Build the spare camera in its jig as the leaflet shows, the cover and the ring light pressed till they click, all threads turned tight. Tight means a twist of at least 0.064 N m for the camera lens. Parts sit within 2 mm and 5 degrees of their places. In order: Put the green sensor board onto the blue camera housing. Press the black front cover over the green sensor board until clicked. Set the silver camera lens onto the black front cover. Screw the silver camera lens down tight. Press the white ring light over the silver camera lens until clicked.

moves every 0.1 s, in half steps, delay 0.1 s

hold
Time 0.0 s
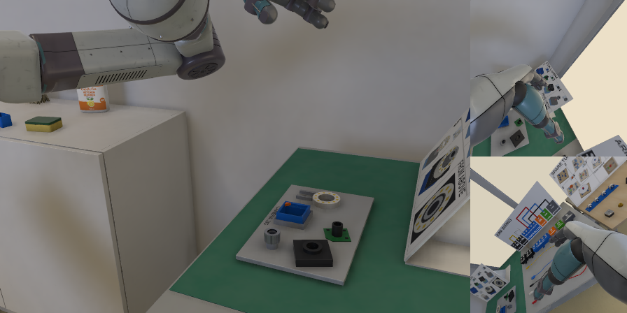C522 R431535270566536566556536425119t521486652i530630654m506630655e311599259 L521512391569549447440498420119t521513652i530370654m506370654e480536497

hold
Li501500500m501500500
Li503500500m502500500
Li503500500m503500500
Li503499500
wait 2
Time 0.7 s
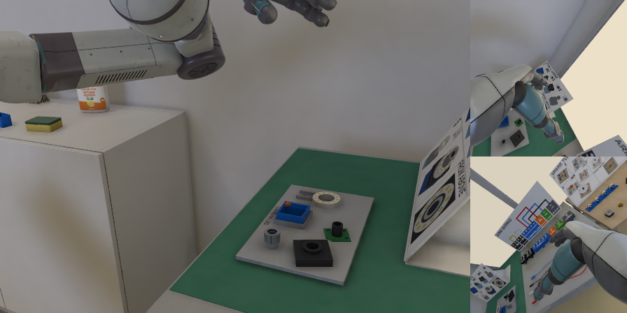C522 R431535270566536566556536425119t521486652i530630654m506630655e311599259 L521512391569549447440498420119t521514652i534370654m509370654e480536497

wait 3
L500500497503502500500
L500500490503504500500
L499502484506506499500
L501502478508510499500
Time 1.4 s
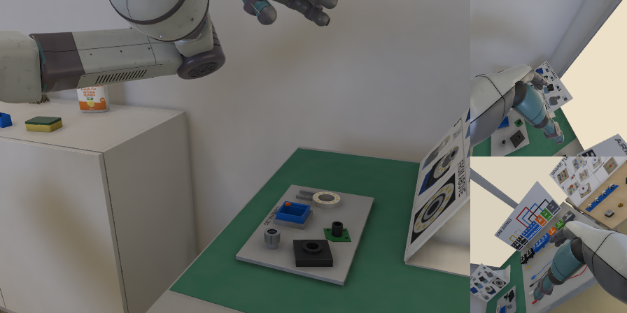C522 R431535270566536566556536425119t521486652i530630654m506630655e311599259 L521512390568549446439499421119t521514652i534370654m509370654e480535497

L500504473511512498500
L499504469514514498500
L498506463517516498500
L499506462520520497500
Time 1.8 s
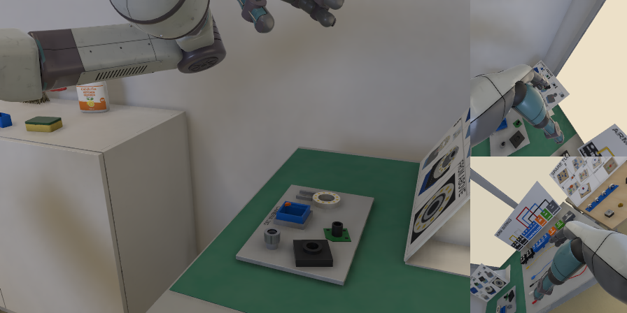C522 R431535270566536566556536425119t521486652i530630654m506630655e311599259 L520513384565553445432506427119t521514652i534370654m509370654e481530496

L499510459521522496500
L499512459524522495500
Re500500500 L499514459526524495500e500468497
L499514459526524495500e496462502
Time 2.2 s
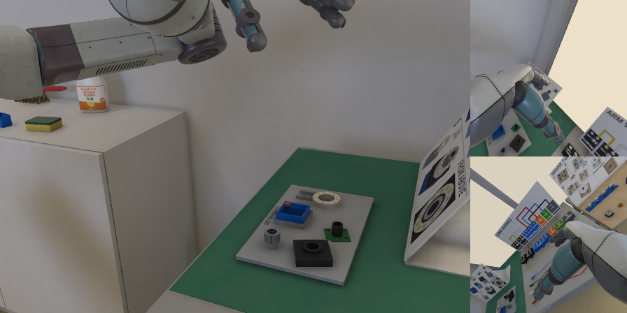C522 R431535270566536566556536425119t521486652i530630654m506630655e311599259 L520515377559559445424517437119t521514652i534370654m509370654e481527495

L497518458532528494500e493456502
L500526457538532493500e489452504
L501528466536530492500e487460508
L504526475532526494500e486462509
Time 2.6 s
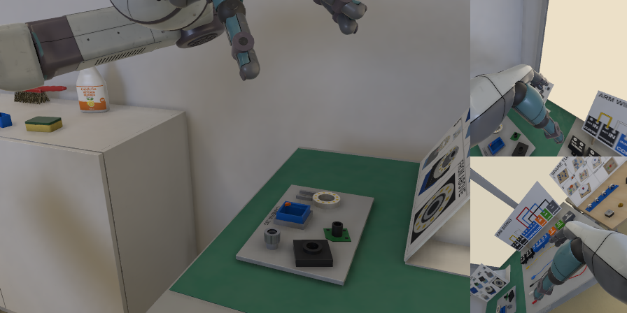C522 R431535270566536566556536425119t521486652i530630654m506630655e311599259 L519519369553568449416532456119t521514652i534370654m509370654e480518496

L505528484535526494500e483464512
L507532490535526494500e478464516
L510534500535524494500e474466521
L513536510534524495500e469466521
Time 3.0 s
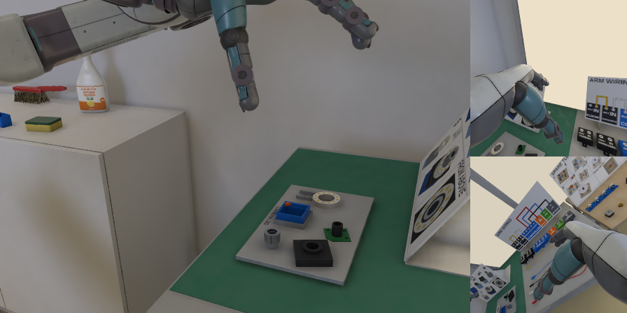C522 R431535270566536566556536425119t521486652i530630654m506630655e311599259 L520525366548577458412544480119t521514652i534370654m509370654e476509498

L515538516535522497500e467464527
L518538526534522495500e460462530
L518538536534520495500e456462532
L519538544531518496500e452468537
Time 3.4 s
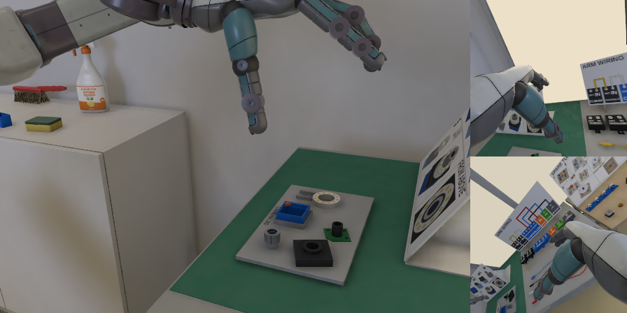C522 R431535270566536566556536425119t521486652i530630654m506630655e311599259 L524534370545584472413549508119t521514652i534370654m509370654e468500505

L519540552530518497500e449472537
L519540557528518499500e447478540
L519540564526516499500e444482541
L518540569523514500500e444488541
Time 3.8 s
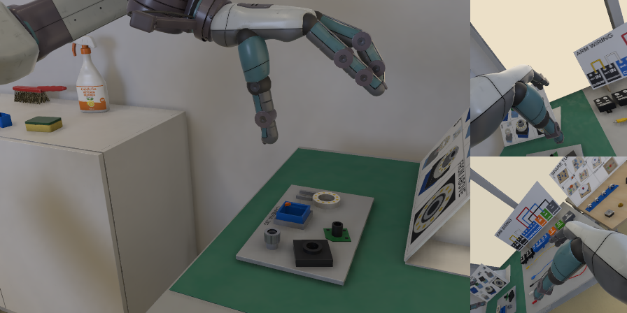C522 R431535270566536566556536425119t521486652i530630654m506630655e311599259 L527541380545588483416548526119t521514652i534370654m509370654e461496510

L514540571520512500500e444490538
L511540571519512502500e445494536
L509540572517512500500e444500538
L507540570514512501500e445506536
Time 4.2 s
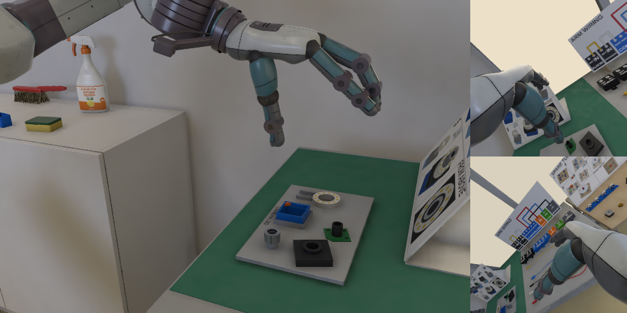C522 R431535270566536566556536425119t521486652i530630654m506630655e311599259 L530550394544589492420543541119t521514652i534370654m509370654e450494518

L504540568512510501500e448510536
L503538565512510501500e450512533
L501536561509510502500e453514529
L498536556509508502500e457516527
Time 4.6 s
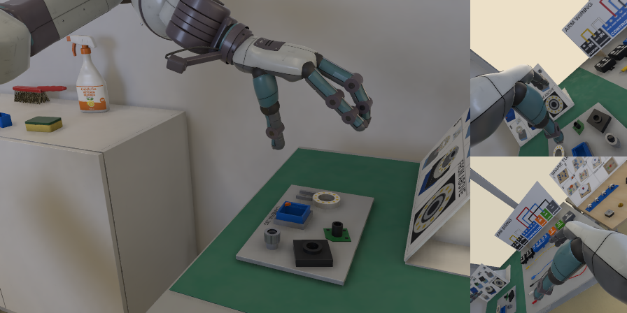C522 R431535270566536566556536425119t521486652i530630654m506630655e311599259 L532557408544590497423539551119t521514652i534370654m509370654e439496526

L496534552506506502500e459514524
L493532545504506501500e462514521
L494528541504506501500e466512519
L493526532503506502500e471510515
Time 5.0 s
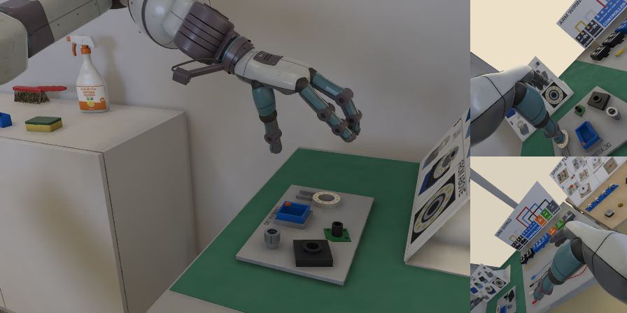C522 R431535270566536566556536425119t521486652i530630654m506630655e311599259 L531564419543590498426536556119t521514652i534370654m509370654e431499531

L495522529502504501500e475512514
L495518524e479512512
L495512516500502500500e484508508
L497510510502502501500e491504506
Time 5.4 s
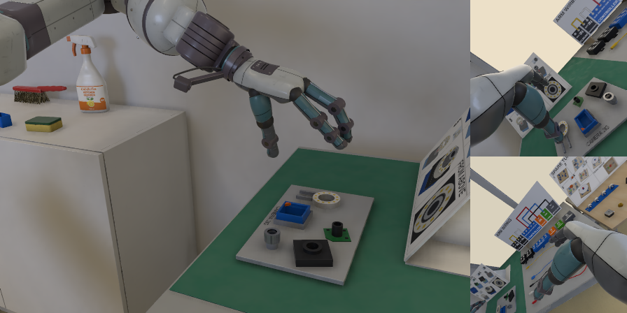C522 R431535270566536566556536425119t521486652i530630654m506630655e311599259 L530569425543590498428535559119t521514652i534370654m509370654e425502534

L498506506
hold
hold
L500500500
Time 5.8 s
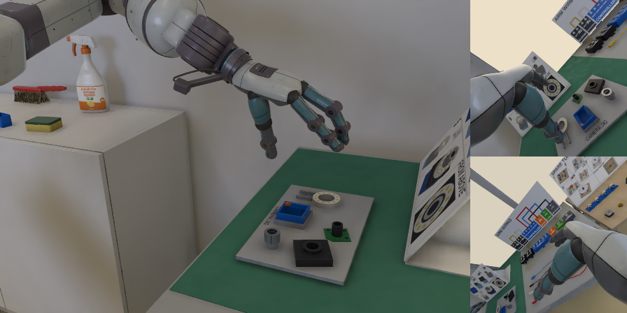C522 R431535270566536566556536425119t521486652i530630654m506630655e311599259 L529570426542591498428535560119t521514652i534370654m509370654e424502535

hold
Li500501500m500501500
L502504497500500503500t500496501i500504501m500504500
L506510492501500506500t500493501i500507501m500508500
L515520484502498511500t500490501i500509501m500510500
L522532474501498518500t500490500i500510500m500511500
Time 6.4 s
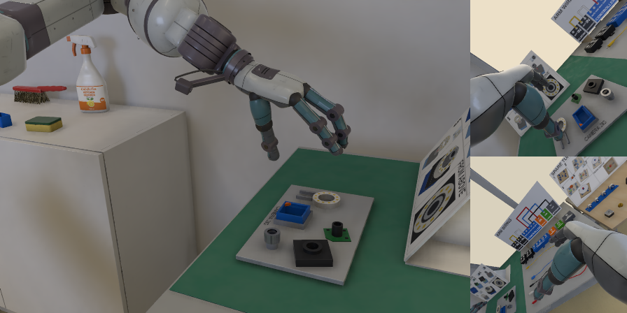C522 R431535270566536566556536425119t521486652i530630654m506630655e311599259 L530571425540592499427533560112t522508653i534376655m509376654e426502534

L531542466501498526500t500490500i500510500m500510500
L536550459501498531500t500490500i500510500m500511500
L537554458500498533500t500489500i500510500m500511500
L537554458500498533500t500489500i500511500m500511500e585522457
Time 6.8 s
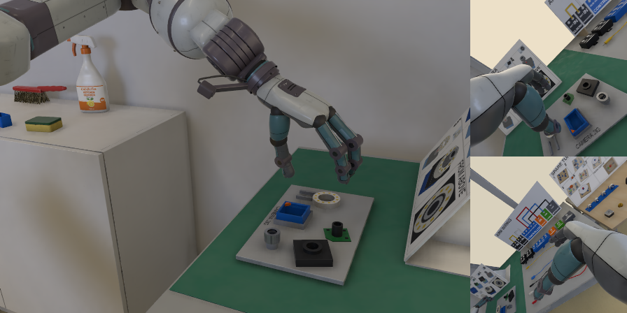C522 R431535270566536566556536425119t521486652i530630654m506630655e311599259 L535580418522598501421518559086t522495653i534389655m509390654e439499527

L532546464500498527500t500488500i500511500m500511500e572534464
L526538469500498523500t500489500i500511500m500511500
L518526479501498516500t500490500i500511500m500511500
L512518487500500510500t500491500i500511500m500511500
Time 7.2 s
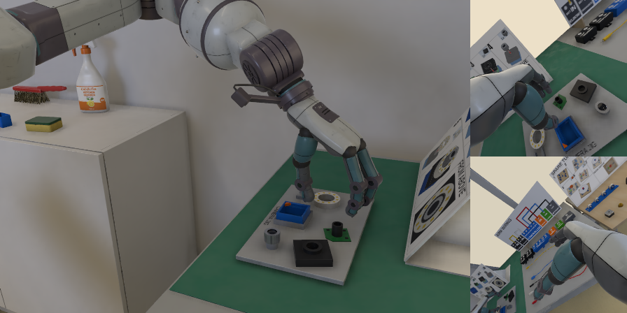C522 R431535270566536566556536425119t521486652i530630654m506630655e311599259 L540590411503600501419502558058t522481653i534403655m509404655e454505519

L505508494499500504500t500491500i500506500m500505500
Lt500502500i500501500m500501500
Lt500494499i499506499m500505499
L500500500t499500500i500502500m500502500
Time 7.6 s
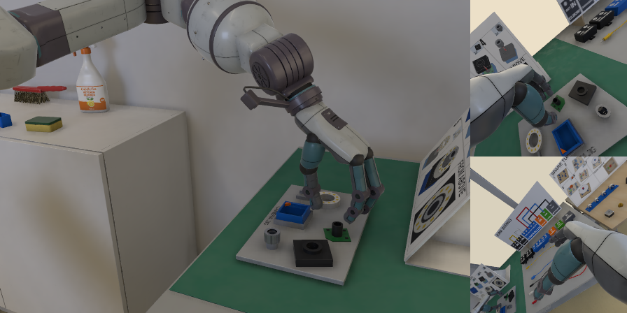C522 R431535270566536566556536425119t521486652i530630654m506630655e311599259 L541591410500600501419499558045t522475653i534411655m509410655e458507517

Lt500496500i500502500m500502500
Lt500494499i500503499m500503499
Lt500501500i500499500m501500500
Lt500500501m500499500
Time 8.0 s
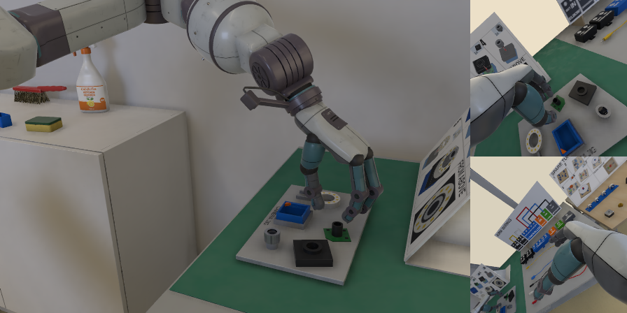C522 R431535270566536566556536425119t521486652i530630654m506630655e311599259 L541591410500600501419500558034t521470653i533415654m509415654e458507517

Lt500501501i500498501m500498501
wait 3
L501500498500496500500
L501502496500492500500
L502504491500486500500
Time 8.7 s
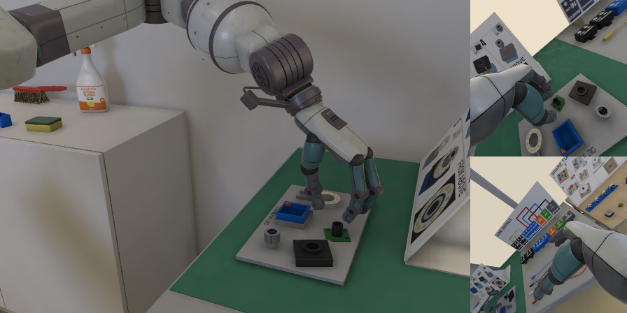C522 R431535270566536566556536425119t521486652i530630654m506630655e311599259 L541591410500600501418500557037t521471653i533413655m509413655e458507517

L503504490500482500500
L502504487500480500500
L501506488500480500500
L501506488500482500500
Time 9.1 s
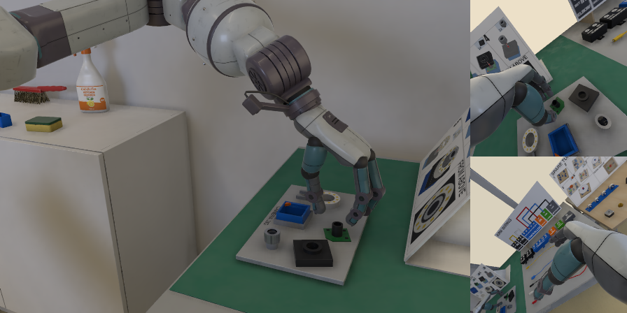C522 R431535270566536566556536425119t521486652i530630654m506630655e311599259 L542592408500600501412500548037t521471653i533413655m509413655e460509515

L502506491500484500500
L500508493500488500500
L501512496502492501500
L501512496502494501500
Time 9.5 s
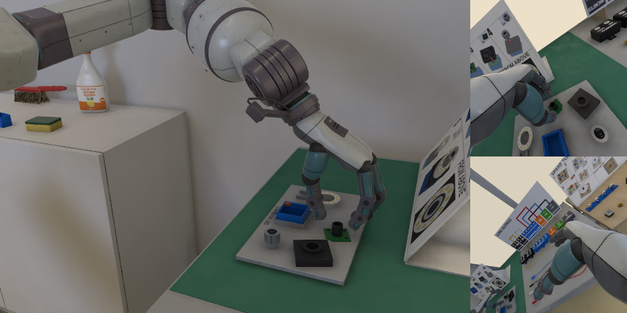C522 R431535270566536566556536425119t521486652i530630654m506630655e311599259 L542593406500600500407500538037t521471653i533413655m509413655e462511514

L501512496500494500500
L500512497
L500512500
L500512500
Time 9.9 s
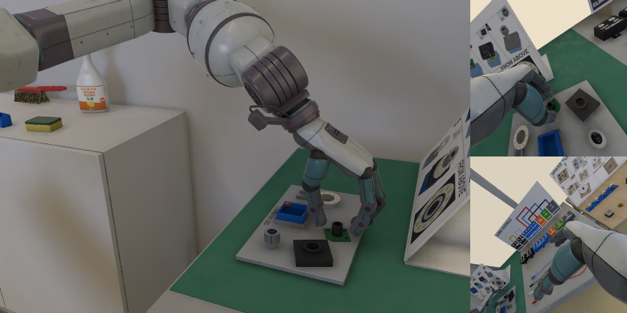C522 R431535270566536566556536425119t521486652i530630654m506630655e311599259 L542596405499600501406499534037t521471653i533413655m509413655e464512513

hold
hold
hold
Lt500498500i500502500m500501500
Lt500495500i500505500m500504500
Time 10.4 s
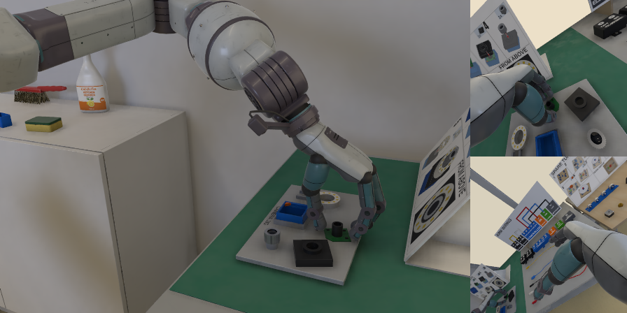C522 R431535270566536566556536425119t521486652i530630654m506630655e311599259 L542597405500600501406499534037t521471653i533413655m509413655e464512512

Lt500494500i500506500m500505500
Lt500494500i500507500m500505500
Lt500495500i500507500m500505500
Lt500495500i500507500m500505500
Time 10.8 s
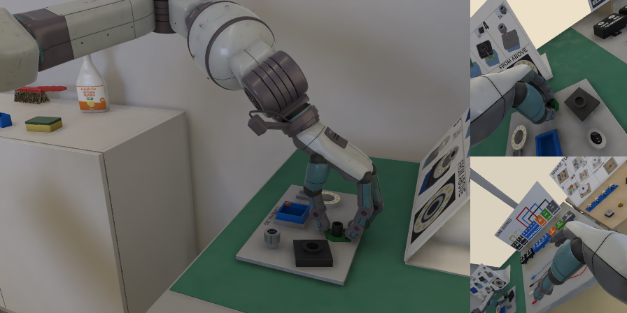C522 R431535270566536566556536425119t521486652i530630654m506630655e311599259 L542597405500600501406499534024t522464654i533421655m509418655e464512512

Lt500495500i500507500m500505500
Lt500495500i500507500m500505500
Lt500495500i500507500m500505500
Lt500500499i500502499m500505500
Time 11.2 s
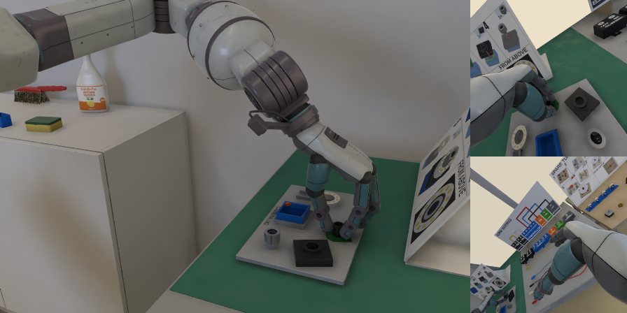C522 R431535270566536566556536425119t521486652i530630654m506630655e311599259 L542597405500600501406499534012t522459654i534428656m509425655e464512513

Lm500506500
Lm500506500
Lt500496499i500503499m500501499
Lt500490498i499505499m500501498
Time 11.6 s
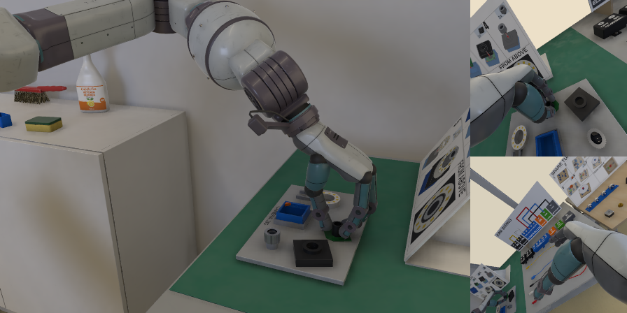C522 R431535270566536566556536425119t521486652i530630654m506630655e311599259 L542597405500600501406499534011t522461653i534430655m509430655e464512513

Lt500489498i499505499
L500496500t501492498
L500490500t501492498i499505498m500504498
L500478500t501491498i499506498m500505498
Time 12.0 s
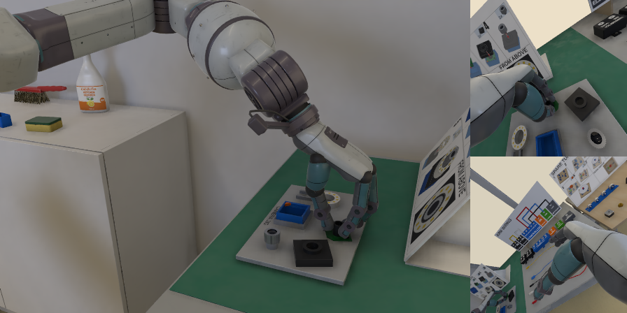C522 R431535270566536566556536425119t521486652i530630654m506630655e311599259 L542597405500600501406499534008t521458653i534430655m509428654e464512513

L500468500500504500500
L496464502500514500500
L494470505500526500500m499504498
L490478510500538500500e475484516
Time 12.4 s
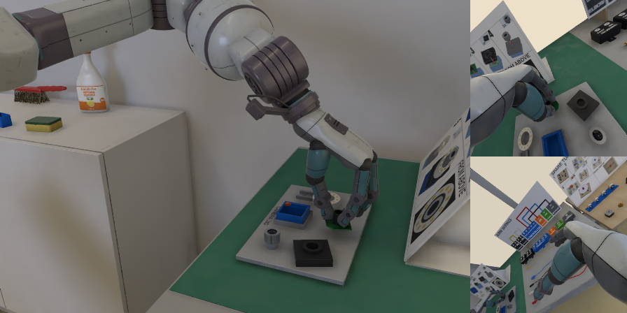C522 R431535270566536566556536425119t521486652i530630654m506630655e311599259 L541591406500600501408499540008t521458653i534431655m509429654e463511514

L486488512500546500500t502489497m499505498
L485494514499552502500t502488496i498507498
L484498515499556502500t502486496m500506498
L484498515499558502500i498508497
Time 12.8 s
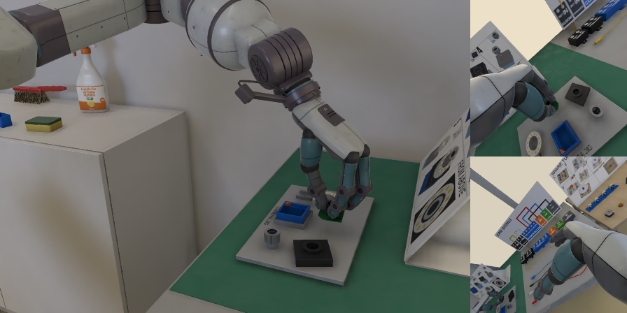C522 R431535270566536566556536425119t521486652i530630654m506630655e311599259 L539589408500600502426499567007t521457653i534431655m509429654e458507517

L482500517499560502500t501488496m500506497e490520513
L484500515499562502500e496534512
L484502515499562502500e501536508
L482502514499562502500e509536502
